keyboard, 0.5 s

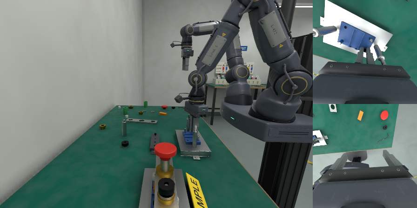R 187 0 995, 0 100 0, 4 0 100, 110. L 169 262 613, 0 100 0, -30 0 95, 8. Base. Camera 314, 0 23 97, 100 -1 0

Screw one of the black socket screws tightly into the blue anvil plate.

L> e59 x8
